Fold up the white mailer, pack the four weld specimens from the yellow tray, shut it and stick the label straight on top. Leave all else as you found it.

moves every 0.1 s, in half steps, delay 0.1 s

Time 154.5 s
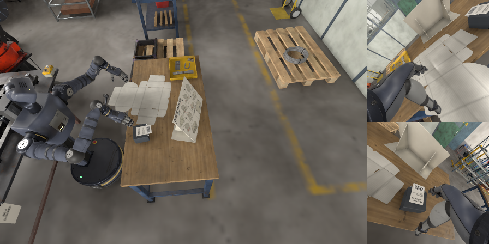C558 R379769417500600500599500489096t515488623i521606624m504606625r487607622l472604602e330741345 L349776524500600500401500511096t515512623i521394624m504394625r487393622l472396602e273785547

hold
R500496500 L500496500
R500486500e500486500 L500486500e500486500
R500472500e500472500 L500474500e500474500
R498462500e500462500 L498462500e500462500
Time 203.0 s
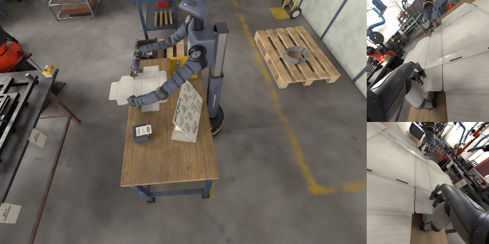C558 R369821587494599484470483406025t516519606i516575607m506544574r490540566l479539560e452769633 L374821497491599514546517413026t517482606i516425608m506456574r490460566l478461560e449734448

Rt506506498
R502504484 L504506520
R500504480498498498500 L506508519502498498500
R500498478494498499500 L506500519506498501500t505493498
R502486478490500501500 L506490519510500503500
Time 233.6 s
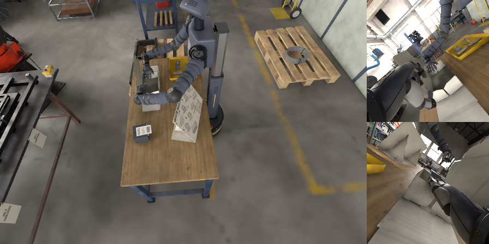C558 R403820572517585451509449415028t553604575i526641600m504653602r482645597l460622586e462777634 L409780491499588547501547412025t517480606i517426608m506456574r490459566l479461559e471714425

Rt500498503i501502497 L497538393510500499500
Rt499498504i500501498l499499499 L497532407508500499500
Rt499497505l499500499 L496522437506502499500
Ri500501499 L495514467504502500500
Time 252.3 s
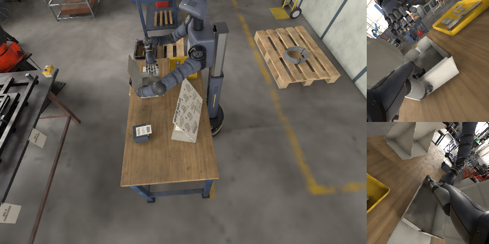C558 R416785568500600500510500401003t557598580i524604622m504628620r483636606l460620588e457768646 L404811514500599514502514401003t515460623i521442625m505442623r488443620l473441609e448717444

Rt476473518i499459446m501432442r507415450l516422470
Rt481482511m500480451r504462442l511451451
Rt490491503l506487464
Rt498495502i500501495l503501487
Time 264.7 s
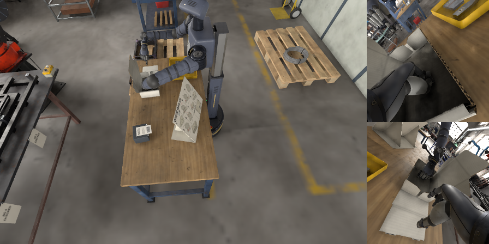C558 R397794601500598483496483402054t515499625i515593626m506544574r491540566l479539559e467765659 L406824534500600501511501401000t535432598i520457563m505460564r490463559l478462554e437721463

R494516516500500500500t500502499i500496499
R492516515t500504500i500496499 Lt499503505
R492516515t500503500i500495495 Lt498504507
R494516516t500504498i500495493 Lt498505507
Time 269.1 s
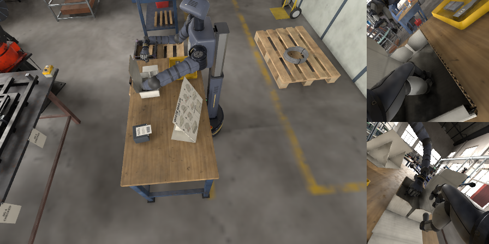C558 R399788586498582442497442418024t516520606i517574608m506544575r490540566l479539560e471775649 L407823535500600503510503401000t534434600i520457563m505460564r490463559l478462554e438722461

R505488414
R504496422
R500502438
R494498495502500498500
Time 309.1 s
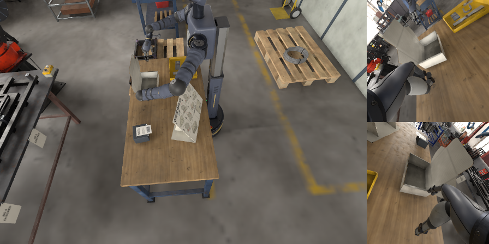C558 R405780601500600500468500405096t515488623i524605624m506606625r490540567l478539560e472733673 L412779469500600500529500404000t534435601i520458563m505459564r490463559l478462554e479691421

R498508500500462498500
R500508500500462498500
R500506500500462500500
R500506500500462500500
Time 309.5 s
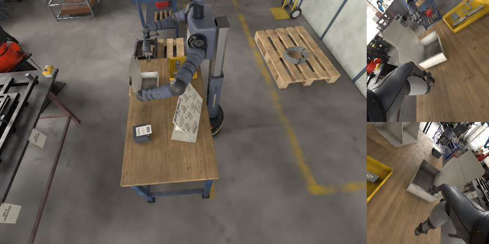C558 R405781601500600500497500400096t515488623i524605624m506606625r490540567l478539560e467734669 L411779469500600500529500404000t534435601i520458563m505459564r490463559l478462554e479691421

R502508500500462500500
R506508503500462500500
R512508501500462498500m500499500
R518506502500462500500
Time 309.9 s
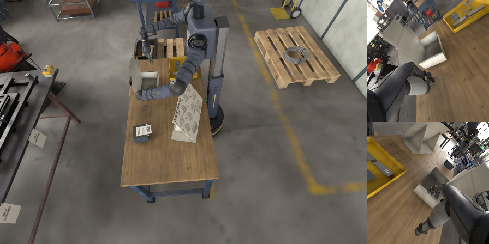C558 R406783602500600500523500403096t515488623i524605624m506606625r490540567l478539560e463735665 L412779469500600500529500404000t534435601i520458563m505459564r490463559l478462554e479691421

R528506503500462500500t500501501i500498501m500498501
R544506504500462500500
R562508504500462500500t500504501i500497501m500497500
R586508509500464498500
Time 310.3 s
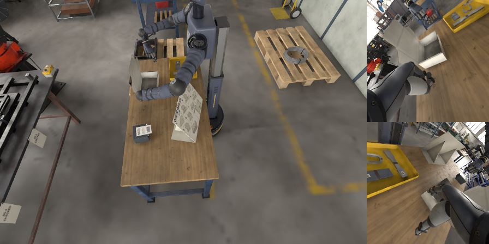C558 R414785602500600500553500415096t515489623i524604625m506604626r490540567l478539560e463735665 L411779469500600500529500404000t534435601i520458563m505459564r490463559l478462554e479691421

R602506508500466498500t500504501i500496500m500497499
R610506509500468500500t500505501i500498500m500499500r500501499l501500499e542484538
R612506509500468500500t501514503i500494502m500494501r500500498l501500498
R610506509500466498500t501503501i500498501m500498501r500500499l501500500
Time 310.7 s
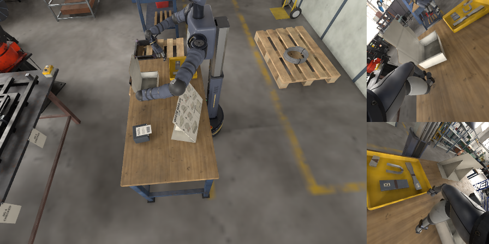C558 R436786604500600500573500432091t515494624i523600625m506601625r490540566l479539560e472732673 L412779469500600500529500404000t534435601i520458563m505459564r490463559l478462554e479691421

R610508509500466498500t501511502i500492501m500492500r500500498l500500499
R610508509500466498500t500494499i500501499m500498500r500500501l500500501
R610506509500468498500t500495498i500500499m500496500
R610506509500468500500t499494498i500500499
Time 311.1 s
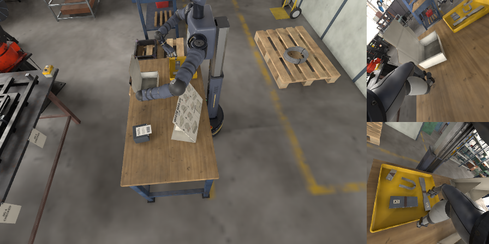C558 R461788606500600500589500454080t516501626i523595626m506595626r490540565l479539559e481729678 L412779469500600500529500404000t534435601i520458563m505459564r490463559l478462554e479691421

R610510509500466500500t500502498m500496499
R604524508500468498500t500502499i500497499
R592540507500472498500t500503500i500497500m500498500
R558568504500482498500t500506500i500497500m500497500r500500499
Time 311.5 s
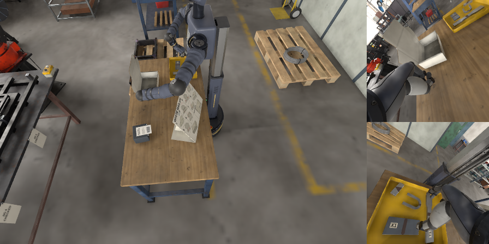C558 R484792607500600500597500476077t515500624i523593625m506591625r490540566l479539560e488729680 L412779469500600500529500404000t534435601i520458563m505459564r490463559l478462554e479691421

R524586500t500514501i500494501m500494500r500500497l500500498
R506560501t500502500i500499500m500499500r500501500l500500499
R500518502500500500500t500497500m500503501r500500501l500500501
R500500500m500504500l500500501
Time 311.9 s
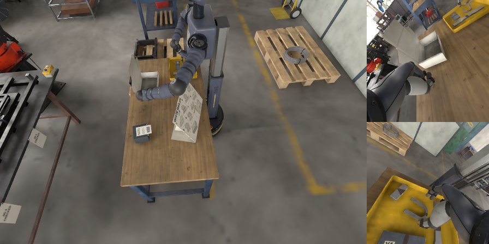C558 R489805608500600500598500482064t515509625i523588626m506587625r490540564l479539558e489734678 L412779469500600500529500404000t534435601i520458563m505459564r490463559l478462554e479691421

hold
R500502500i500501500
R500516500
R500530500
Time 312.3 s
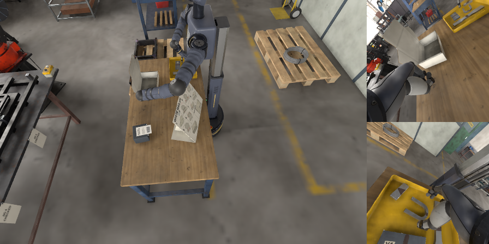C558 R489806608500600501598500482073t515503625i523591626m506591625r490540566l478539559e489735678 L412779469500600500529500404000t534435601i520458563m505459564r490463559l478462554e479691421

R500534500
R500534498
R500536498
R500534498
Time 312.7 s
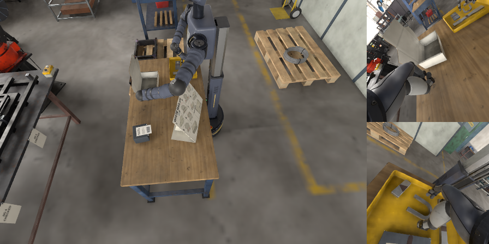C558 R489814607500600501598500482073t515503625i523591626m506591625r490540566l478539559e490738675 L412779469500600500529500404000t534435601i520458563m505459564r490463559l478462554e479691421

R500520500
hold
hold
Rt500503500i500497500m500498501
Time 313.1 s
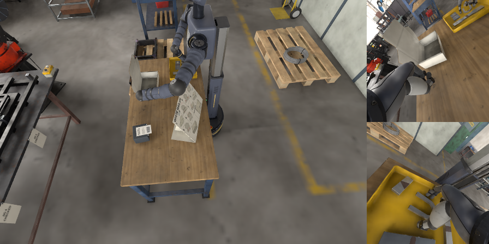C558 R489817607500600500598500482074t515502625i523591626m506591625r490540566l478539559e490739675 L412779469500600500529500404000t534435601i520458563m505459564r490463559l478462554e479691421

Rt500513500i500494500m500493500r500500499l500500499
Rt501528498i499487500m500485499r500500497l501500497
R500504500t502538494i499482499m500480497
Rt502530495m500486498r500500497l501501497
Rt501519496m500487498r500500497l501501497
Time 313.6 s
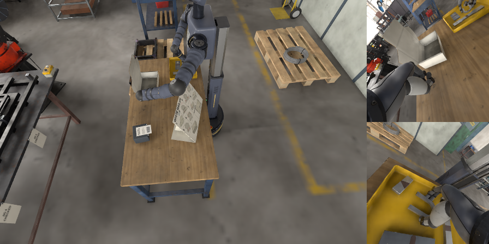C558 R489817607500600501598500482051t516516624i523582626m506582624r490540563l479539557e490739675 L412779469500600500529500404000t534435601i520458563m505459564r490463559l478462554e479691421

Rt500511498i500492499m500492499r500500498l500500498
Rt500504500i500498500m500498500r500500501l500499501
R500504502t500501500i500502500m500502500
Rt500499500i500503500m500503500
hold
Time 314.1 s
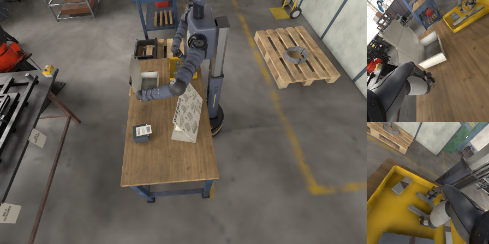C558 R490817607500600501598500482053t516515624i523583625m506583625r490540563l479539556e490739675 L412779469500600500529500404000t534435601i520458563m505459564r490463559l478462554e479691421

hold
Rt499499500m500497500r500500503l500500503
Rt499505500i500498500m500498500
Rt500510499i500495500m500496500r500501500l500501500
Rt500515499i500493500m500494500r500500497l501500497
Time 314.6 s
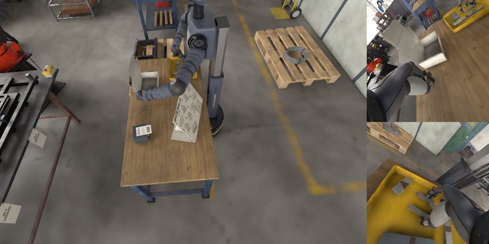C558 R490817607500600501598500482054t516514624i523584625m506583625r490540566l479539559e490739675 L412779469500600500529500404000t534435601i520458563m505459564r490463559l478462554e479691421

Rt501518497i500491499m500492499l501500497
Rt502529493i499485498m500487497r500500497l501500498
Rt503537489i498481498m499482496r500500497l500500498
Rt504543485i498478497m499479495l500500498
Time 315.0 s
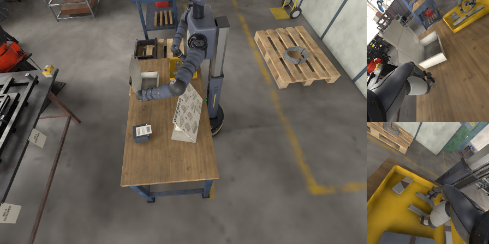C558 R489817607500600501598500482050t516517624i524582625m507582625r491540561l479539555e490739675 L412779469500600500529500404000t534435601i520458563m505459564r490463559l478462554e479691421

Rt504544484i498477496r500500497l500500498
Rt505546482i498475495m500477494l500501498
R502502500r499501498
R502492500
R502478500r500501498l500501499
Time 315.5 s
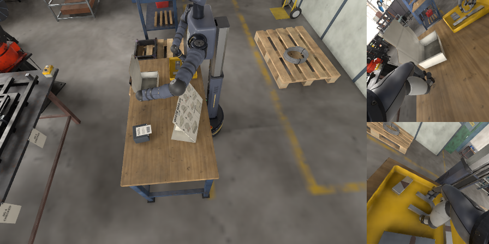C558 R490816607500600501598500482049t516517624i523582625m507582625r490540558l479540553e490739675 L412779469500600500529500404000t534435601i520458563m505459564r490463559l478462554e479691421

R500454500
R498432500
R496410500m499476493r499501499l500501499
R488400499500504500500
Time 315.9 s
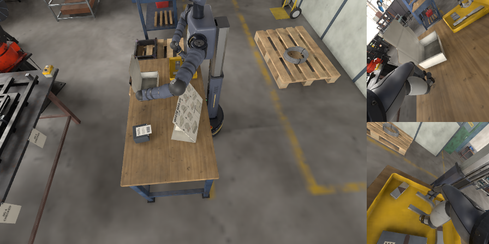C558 R489802607500600500598500482049t516518624i523582625m507582625r490541557l478541551e489733678 L412779469500600500529500404000t534435601i520458563m505459564r490463559l478462554e479691421

R460420498500516500500
R426446495500528500500r500502499
R406472493500536498500
R398490494500538498500
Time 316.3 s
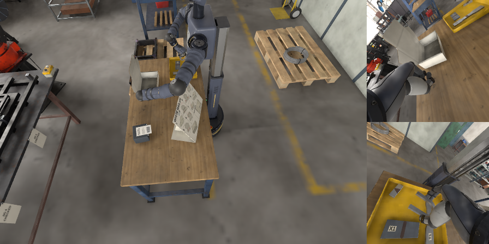C558 R475789606501600500593500464049t516518624i523582625m507582625r490543556l478542551e484728680 L412779469500600500529500404000t534435601i520458563m505459564r490463559l478462554e479691421

R398498492500538500500
R398500492500538502500
R398498492500538502500
R408498493500536502500
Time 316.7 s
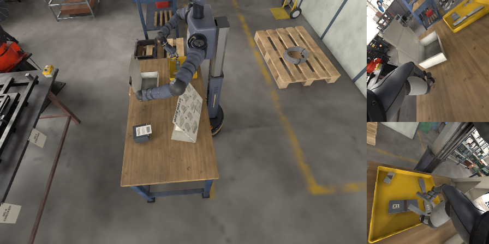C558 R453789605501600500579499438049t516517624i523582625m507582625r490543555l478542551e479730677 L412779469500600500529500404000t534435601i520458563m505459564r490463559l478462554e479691421

R444498496500522502500
R480498498
hold
R504500500
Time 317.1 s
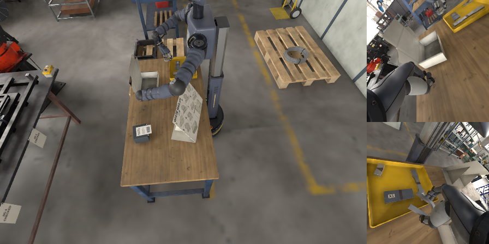C558 R445788604500600500572500431049t516517624i523582625m507582625r490543555l478542551e477731676 L411779469500600500529500404000t534435601i520458563m505459564r490463559l478462554e479691421

hold
hold
R458498496500516500500
R414498493500532500500
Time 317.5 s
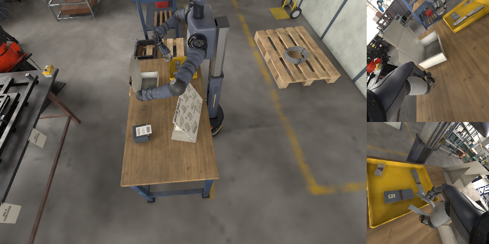C558 R444789604500600500571500430049t516518624i523582625m507582625r490543555l478542551e477731676 L412779469500600500529500404000t534435601i520458563m505459564r490463559l478462554e479691421

R396498492500538500500
R398498492500538500500
R406496493500538500500
R416496494500540502500
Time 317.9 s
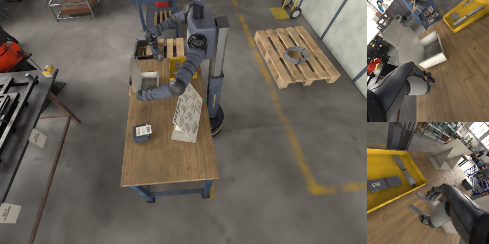C558 R420788602501600500545499411049t516517624i523582625m507582625r490543555l478542551e468735668 L411779469500600500529500404000t534435601i520458563m505459564r490463559l478462554e479691421

R434498493502540502500
R454498495502538502500
R470496495500538502500
R480496496500538500500
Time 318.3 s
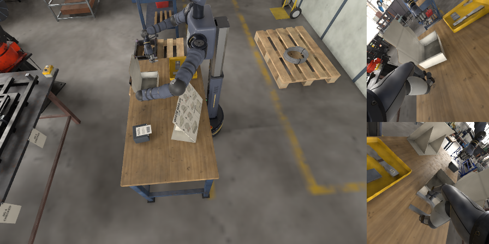C558 R408788601501600500517500401049t516517624i523582625m507582625r490543555l478542551e467736667 L411779469500600500529500404000t534435601i520458563m505459564r490463559l478462554e479691421

R488498497500538500500e515494516
R490498495500538502500
R494498495500538502500
R498496496500538500500
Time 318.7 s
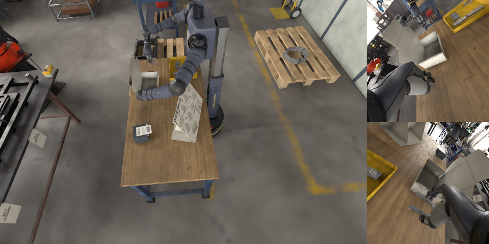C558 R406788600500600500488500401049t516517624i523582625m507582625r490543555l478542551e470736669 L411779469500600500529500404000t534435601i520458563m505459564r490463559l478462554e479692421

R498496496500538500500
R500498496500538502500
R500498496500538502500
R503498494500538500500
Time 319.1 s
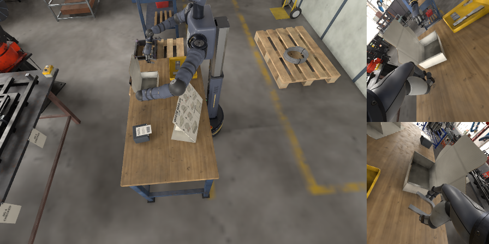C558 R406787599500600500460500409049t516517624i523582625m507582625r490543555l478542551e475735672 L412779469500600500529500404000t534435601i520458563m505459564r490463559l478462554e479692421

R503498494500538500500
R503498492500538500500
R503498490500538500500
R501498488500538500500
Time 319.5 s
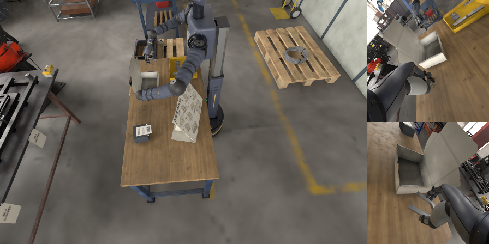C558 R406787598500600500435500424049t516517624i523582625m507582625r490543555l478542551e478737672 L412779469500600500529500404000t534435601i520458563m505459564r490463559l478462554e479692421

R501498488500538500500
R501498486500538500500
R502500478500538500500
R501500472500538500500
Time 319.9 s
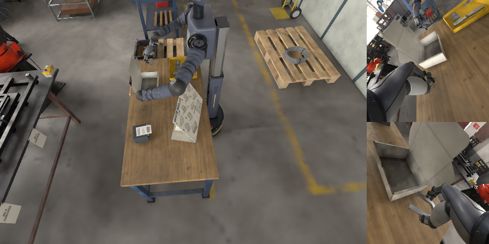C558 R406787595500600500418500443049t516517624i523582625m507582625r490543555l478542551e480741670 L412779469500600500529500404000t534435601i520458563m505459564r490463559l478462554e479692421

R498500460500538500500
R498504443500538500500
R496508419502536500500
R492508399502536500500
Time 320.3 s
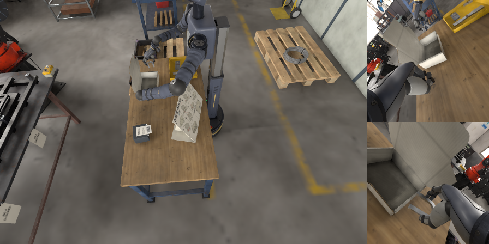C558 R406788582500600499404500472049t516517624i523582625m507582625r490543555l478542551e477756653 L412779469500600500529500404000t534435601i520458563m505459564r490463559l478462554e479692421

R487510390500536500500
R482514394500532500500
R473526425502522500500
R464534460502512502500
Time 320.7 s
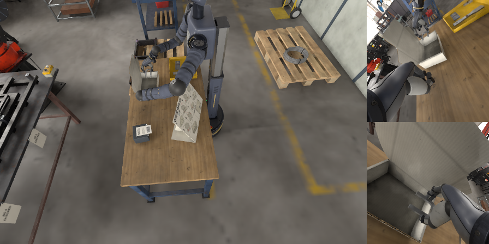C558 R401792561500600500400500496049t516517624i523582625m507582625r490543555l478542551e471764627 L412779469500600500529500404000t534435601i520458563m505459564r490463559l478462554e479691421

R475524485
R492508499
R500500502
hold
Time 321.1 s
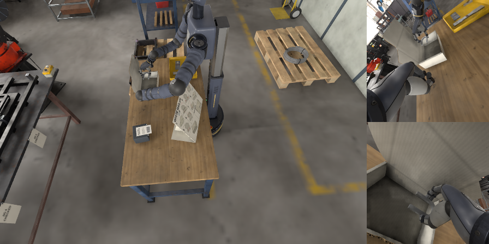C558 R398795559500600500400500498049t516517624i523582625m507582625r490543555l478542551e470764624 L411779469500600500529500404000t534435601i520458563m505459564r490463559l478462554e479692421

hold
hold
R500538502
R500574502
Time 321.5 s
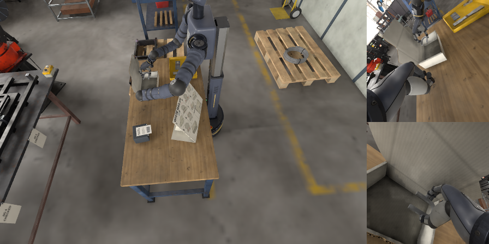C558 R398796559499600500400499497049t516517624i523582625m507582625r490543555l478542551e470764624 L411779469500600500529500404000t534435601i520458563m505459564r490463559l478462554e479692421

R502580500e516508500
R502566500498502500500e510504499
R500546502
R500528500500500500500
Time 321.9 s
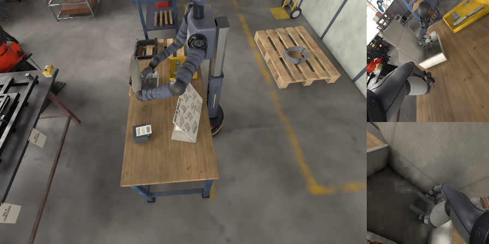C558 R398813559500600499400500498049t516517624i523582625m507582625r490543555l478542551e473766624 L411779469500600500529500404000t534435601i520458563m505459564r490463559l478462554e479691421

R502522500
R502520500t504536488i499481497m499482495
Rt501513498i500493500m499494499
R500502500t500499500i500501500m500501500
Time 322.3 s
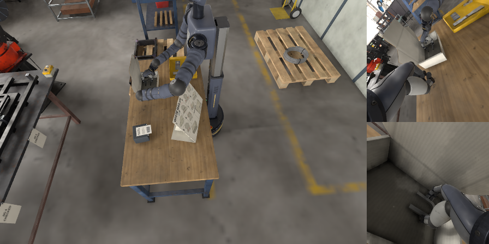C558 R398817559500600500400500498050t516517624i524582625m506582625r490543555l478542551e474766623 L412779469500600500529500404000t534435601i520458563m505459564r490463559l478462554e479691421

Rt500498500i500502500m500502500
Rt500497500i500503500m501503500
Ri500503500m500503500
Rt500498500i500503500m500503500
Rt500498500
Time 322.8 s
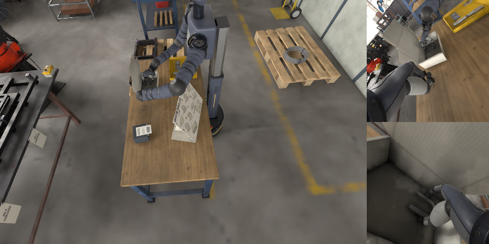C558 R398817559500600500400500498057t516514624i524587626m507586625r490543555l478542551e474766623 L412779469500600500529500404000t534435601i520458563m505459564r490463559l478462554e479691421

Rt499500500i500500499m500500501r500497511l501497509
Rt499507499i500496500m500496500r500497509l501497508
R500494500t500516498i499491500m500491499r500499505l501499504
R500454500t501523496i499489500m499488498r500500497l500501498
R502410502t501513498i500494500m500493499r500500497l501501497
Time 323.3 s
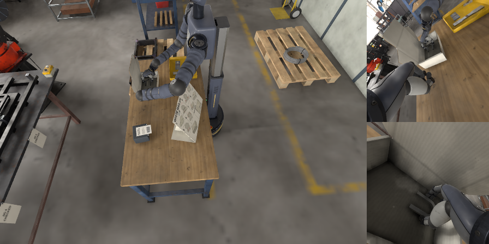C558 R398817559500600500400500498052t515517624i524584625m507584625r490540564l479539558e474766623 L412779469500600500529500404000t534435601i520458563m505459564r490463559l478462554e479691421

R514390501t500506500i500497500m500496500r500500497l501501498
R525396507500498500500t500504500i500498500m500497500l500500499e486490517
R529420531500490500500t500502500i500499500m500499500r500501500l499500500
R526448563500480500500t500501500i500501500m500501500r500500501l500500501
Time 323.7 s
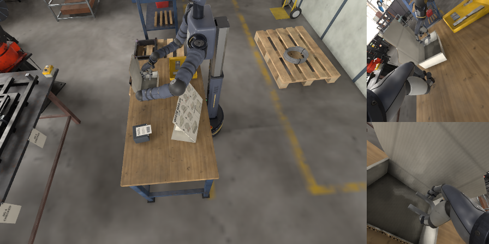C558 R402794560499600499400499496053t515516625i524584625m506584625r490541560l479540555e472764629 L412779469500600500529500404000t534435601i520458563m505459564r490463559l478462554e479691421

R519472590500472498500t500499500i500502500m500502500l500500501
R512484606500466498500t500501500i499500500m500500499
R510492603500462500500t500494500i500502500m500502500r500500502l500500501
R507492589500462500500t500493500i500501500m500501500l500500502
